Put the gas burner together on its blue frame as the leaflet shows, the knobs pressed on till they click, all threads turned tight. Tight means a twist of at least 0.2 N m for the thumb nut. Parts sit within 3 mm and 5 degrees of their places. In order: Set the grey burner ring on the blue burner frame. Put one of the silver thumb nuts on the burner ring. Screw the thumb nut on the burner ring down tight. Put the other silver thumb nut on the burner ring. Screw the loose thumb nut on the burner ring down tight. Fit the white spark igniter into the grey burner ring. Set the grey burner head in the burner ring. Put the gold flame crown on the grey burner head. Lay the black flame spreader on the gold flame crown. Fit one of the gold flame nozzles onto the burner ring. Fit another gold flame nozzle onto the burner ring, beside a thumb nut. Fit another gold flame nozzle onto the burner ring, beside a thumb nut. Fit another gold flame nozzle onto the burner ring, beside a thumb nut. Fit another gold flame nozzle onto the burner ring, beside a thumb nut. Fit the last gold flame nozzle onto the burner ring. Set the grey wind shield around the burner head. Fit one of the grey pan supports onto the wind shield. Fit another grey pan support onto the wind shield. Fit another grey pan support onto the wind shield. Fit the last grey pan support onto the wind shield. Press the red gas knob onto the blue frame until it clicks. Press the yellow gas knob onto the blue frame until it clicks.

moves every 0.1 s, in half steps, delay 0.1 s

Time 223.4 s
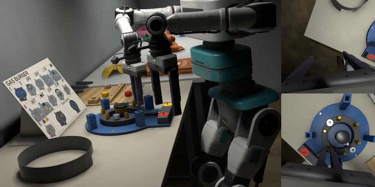C516 R481632661500600500452500588016e475549734 L507608561500600500464500593128e582545556

hold
R497510501501500498500e501498498
R497520503
R499524502
R500522500
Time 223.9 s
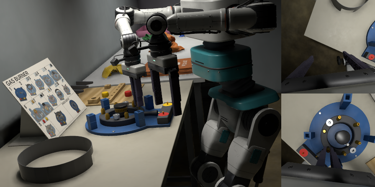C516 R480634661501600500452500588016e475549734 L507608561500600500463500593128e582546556

R500520500
R500520500
R500512500
hold
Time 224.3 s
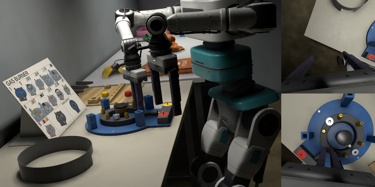C516 R480639662501600500452500588016e474552734 L507608561500600500463500593128e582546556

hold
R500502500500500500511
hold
hold
hold
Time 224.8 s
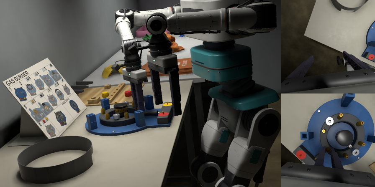C516 R480639662501600500452500588027e474552734 L507608561500600500463500593128e582546556

R500486500 L491502501499496502460
R499462502 L473508502498492506460
R498444521 L451518503495484511460
R497438553 L429524504491476516500
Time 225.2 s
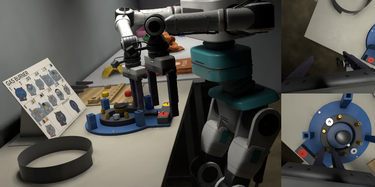C516 R480634662501600500452500588027e474550734 L503609562497600499459500591128e581545557

R497446579 L411528505490472519460
R494458595 L403530504487468521460
R494468602 L401532503487466521460
R495474604 L401534503485468520460
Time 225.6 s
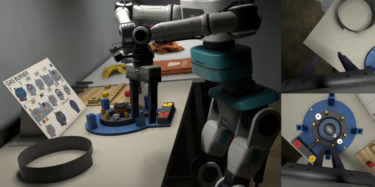C516 R479623680500600500452500588027e474543751 L484616562486598488440501580073e570546559

R495478604501498498500 L401532503482468521460
R494478606e534492604 L399532503481466520476
R496480607 L402530502480466517500
R494480606 L402530500480466516500
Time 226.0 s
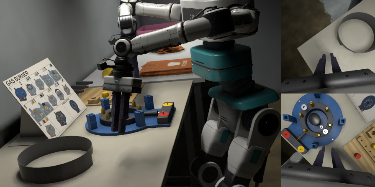C516 R477618703501600499451501587027e480542775 L462623563478593471422501563020e553547565

R494482606 L407530499480468516500
R494480606502500501500 L413528500479470513500
R494480606 L430522501483476510500
R492480605502498501500 L452514501486482507500
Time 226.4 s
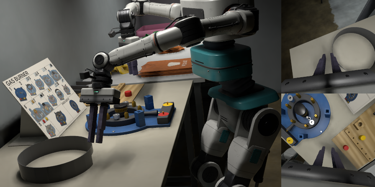C516 R476614726500600499451501587027e492544797 L443629563479586454410501543020e532552580

R495480604 L472508499491490505500
R496480602 L487502499
R495482589
R494488569
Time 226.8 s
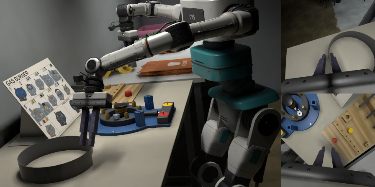C516 R475609748500600499451501587027e509550813 L438631563480583448407500537020e524557590

R496492544
hold
hold
hold
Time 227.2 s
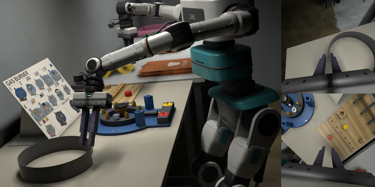C516 R474608756500600499451501587027e516554817 L438631563479583448407500537020e524556589

hold
L500526500500498500500
L498550499
L498558499
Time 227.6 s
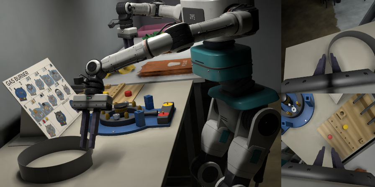C516 R474608756500600500451500587027e516553817 L438634563480583448407500536020e524558590

L500550500
L500530500
hold
L499500502
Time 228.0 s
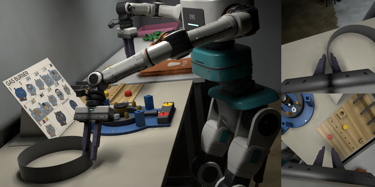C516 R474608756500600500451500587027e516553817 L438643563480583448407500536020e523564592

L502500501500500500480
L500500500
hold
hold
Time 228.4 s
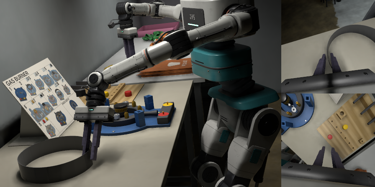C516 R474608756500600500451500587027e516553817 L438643563480583448407500536018e523564592

hold
hold
L500496500
L500480500
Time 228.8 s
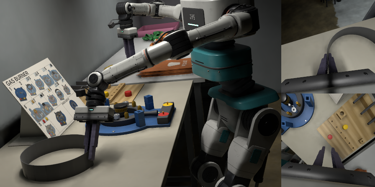C516 R474608756500600500451500587027e516553817 L438643563480583448407500536006e523564593

L500458500
L497434501
L496418500
L498416499
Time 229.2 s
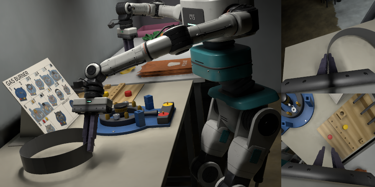C516 R474608756500600500451500587027e516553817 L438633563481583447407502537006e523559592

L498422499
L497436501
L497452501
L499474502
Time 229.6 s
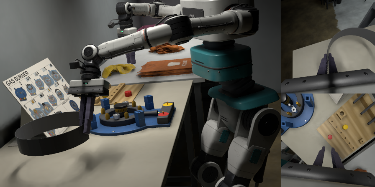C516 R474608756500600500451500587027e516553817 L438618563481583448407502536006e524551590

hold
hold
L510496522500502504500
L525496548501504507500
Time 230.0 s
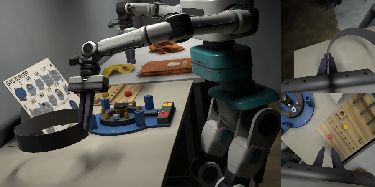C516 R474608756500600500451500587027e516553817 L438617563481583447407502536006e525550590

L540496574502506505500
L551496589503506503500
L556498598503508503500
L556496598503508503500e509476495
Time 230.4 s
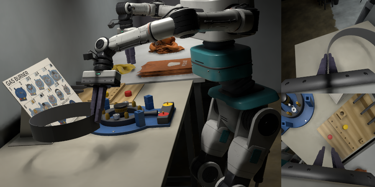C516 R474608756500600500451500587027e516553817 L447616580477582448409500541006e529546584

L556496598504508502500
L555496600504508502500
L555498600503508503500
L555498600503506503500
